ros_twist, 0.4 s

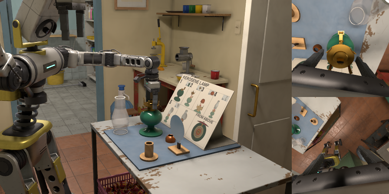R 316 -251 545, 0 0 -100, 0 -100 0, 110. L 492 297 167, 0 0 -100, -43 90 0, 100. Base. Camera 671 -1155 618, -14 95 -27, 99 14 1

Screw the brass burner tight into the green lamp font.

right_twist: {linear: {x: 0.000, y: 0.000, z: 0.000}, angular: {x: 0.00, y: 0.00, z: 0.00}}
right_gripper: {position: 0.110}
left_twist: {linear: {x: 0.000, y: 0.000, z: 0.005}, angular: {x: 0.00, y: 0.00, z: 0.89}}
left_gripper: {position: 0.100}
cmd_vel: {linear: {x: 0.000, y: 0.000}, angular: {z: 0.000}}
